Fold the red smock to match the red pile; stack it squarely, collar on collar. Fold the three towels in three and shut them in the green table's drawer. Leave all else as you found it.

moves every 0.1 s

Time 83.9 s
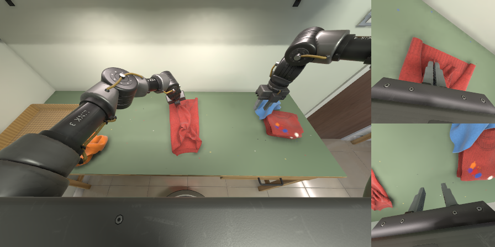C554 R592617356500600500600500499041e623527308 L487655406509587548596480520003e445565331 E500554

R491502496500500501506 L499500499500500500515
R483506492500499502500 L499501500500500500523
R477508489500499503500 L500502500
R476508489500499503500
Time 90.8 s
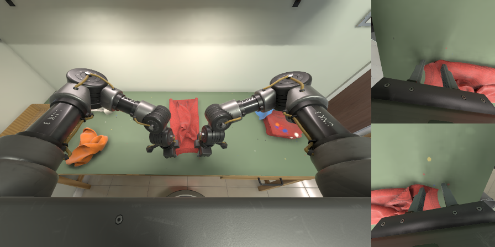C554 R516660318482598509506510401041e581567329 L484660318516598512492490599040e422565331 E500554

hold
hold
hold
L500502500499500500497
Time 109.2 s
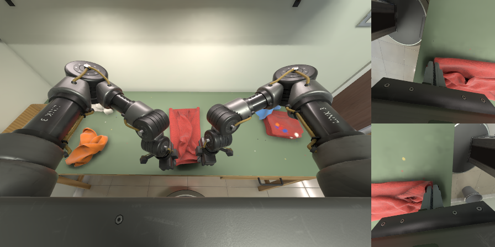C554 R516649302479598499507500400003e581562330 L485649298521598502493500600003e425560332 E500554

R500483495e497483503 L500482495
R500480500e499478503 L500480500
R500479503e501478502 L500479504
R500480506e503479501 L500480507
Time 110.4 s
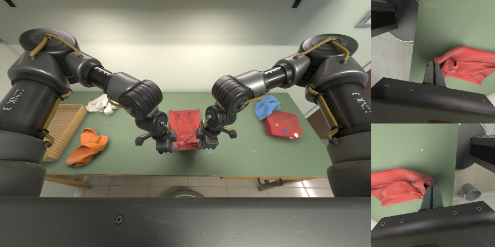C554 R515629313480598499507500400003e584543330 L485629309521598502493500600003e419540331 E500554

R499487518 L499487518
R499487519 L499487519
R499488518 L499488518
R499492512 L499492512
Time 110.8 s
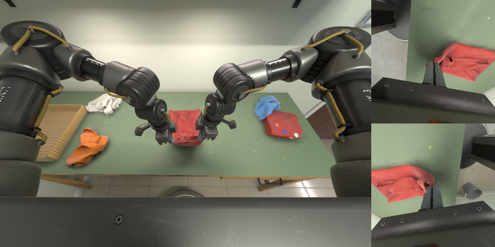C554 R515624320480598498507500400003e586539329 L484624316521598502493500600003e415536329 E500554

R500496505
hold
hold
R500500500
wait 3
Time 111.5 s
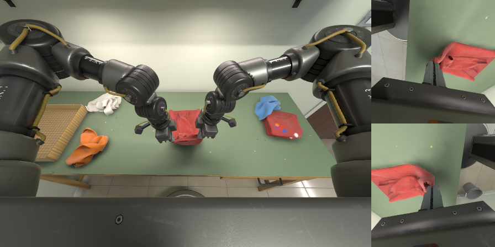C554 R515624320480598499507500400003e586538329 L484624317521598502493500600003e414536329 E500554

R500499501 L500499501
R500498508 L500498508
R499496516499500501500 L499496517499500500500
R499495521 L498495522e493495497
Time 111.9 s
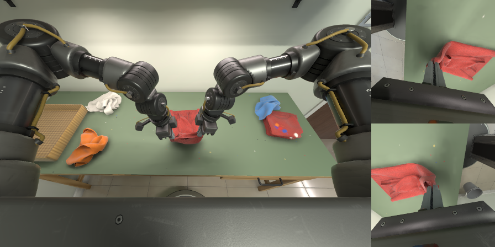C554 R514623324479598498507499400003e587538329 L484623321521598501493501600003e413536329 E500554

R499494522e501494498 L498494523e493494497
R499495522499500500500e499493499 L499495523499500499500e495495497
R499495521 L500495522e496497498
R498498522499500500500 L499498523499500499500e497500499
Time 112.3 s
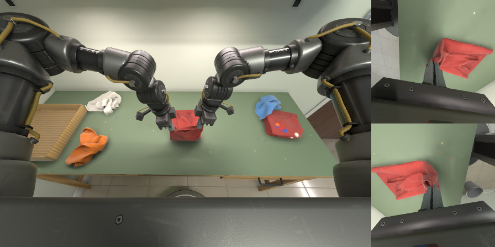C554 R514620333479598497507498400003e587535328 L484620330522598500493502600003e411533328 E500554

R498500523499500500500 L498500525498500500500
R499502524498500500500 L498502525498500500500
R499503524498500500500 L498504526498500500500
R499504524498500501500 L499505525498500499500
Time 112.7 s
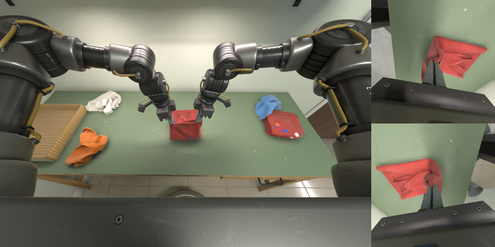C554 R513621342479598494508495400003e585536329 L483621340522598497493505600003e411534328 E500554

R498506523498500501500 L499506526498500499500
R499509523498499500500 L499509525498501500500
R499511523497499499500 L499511525497501500500
R499513524497500499500 L499513526497500500500
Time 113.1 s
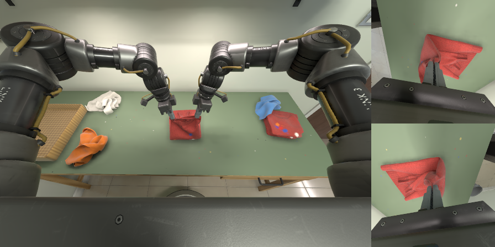C554 R513625351479597490509491401003e580538330 L483625349522597492494509599003e414537329 E500554

R498515524497500500500 L498515526497500500500
R498516523498500500500 L498517525497500500500
R498517522498500500500 L499516524497500500500
R499518520498500499500 L499517522498500501500
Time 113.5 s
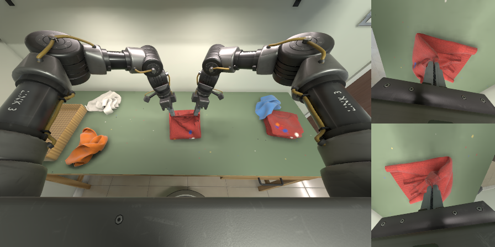C554 R512631360479597486509488401003e573543331 L482631359523597488494514599003e419542331 E500554

R499518519498500499500 L499518521498500501500
R499519518498500499500 L499520520498501501500
R499520518497500499500 L499520520497501501500
R499521517 L499520519497500501500
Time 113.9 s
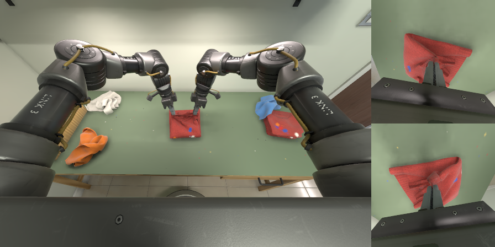C554 R512639367480596482509484402003e563548332 L482639367521596484495517598003e429547332 E500554

R499520516498500499500 L499520517498500501500
R499518514499499499500 L499519515499500501500
R499517512499499499500 L499517514499500501500
R499517511499500499500 L499517512499500501500
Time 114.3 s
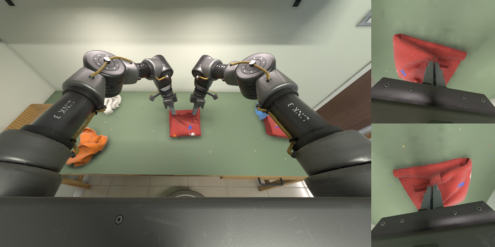C554 R511646372481596480509482402003e551555331 L481646373520596482495520598003e440554332 E500554

R500517510 L499516511
R499517510499500499500e471522491 L499517511499500501500
R499515509e475522491 L499515510
R499509506 L501510506
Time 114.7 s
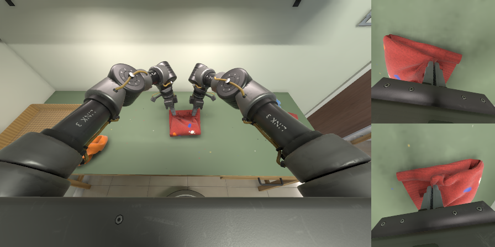C554 R511652376482596479509480402003e539564328 L481652377519596480495521598003e451562330 E500554

L500504503
hold
R500500500
hold
hold
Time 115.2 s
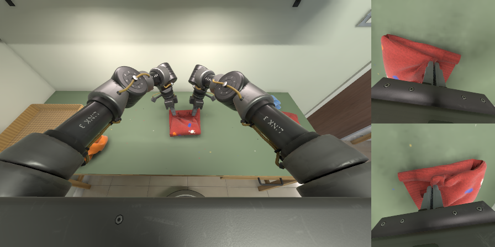C554 R511653377482596479509481402003e538566327 L481653377519596481495521598003e453563330 E500554

R500500503502500500500 L499500501501500501500
R501500507504500500500 L499500502502500501500
R502501509505500500500 L499501503503500501500
R502501509505501500500 L499501504503500500500
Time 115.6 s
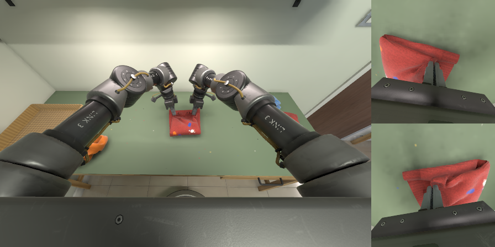C554 R511653379482597484509486401003e539565328 L481653378518597483494518598003e452563330 E500554

R502501509505501500500 L498501504504500500500
R502501510505501500514 L498501504504500501514
R502501508504500500506 L499501503503500501506
R501501505503500500512 L500500503502500500512
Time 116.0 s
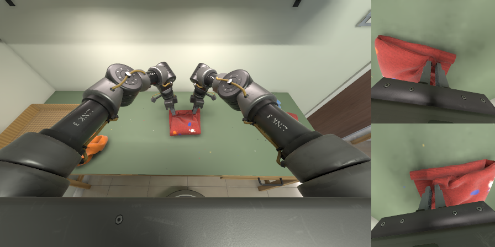C554 R512654382482598490508491401008e540565328 L481654380518598487494514599014e449562331 E500554

R500500503502500501500 L500500503502500499500
R500500503502500501515 L500500504502500500515
R500500503502500501500 L500500503502500500500
R500500504 L501501504502499500500
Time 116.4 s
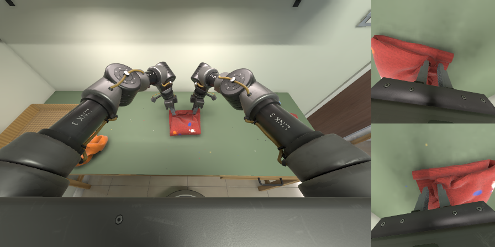C554 R512654384481598493508494401023e542565329 L480654381518598490494511599022e448562331 E500554

R500501506503501500500 L500500507504499500500
R500501509506501500500 L500501510506499500500
R500501511507501500500 L499500512507500500500
R500500512507501500500 L500500512506500500500
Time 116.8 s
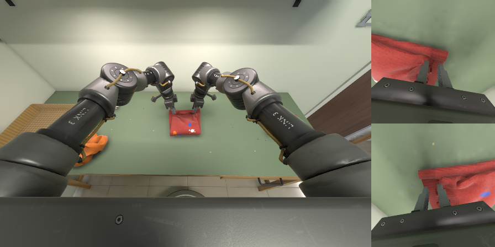C554 R512654387481598500507501400023e544565329 L480654385518598497493504600022e446562331 E500554

R500501511507500500500 L500500512506499500500
R500500512508500501500 L500501512506499500500
R500500512508501501500 L499501513507499500500
R500500512507501500500 L500501513507500500500
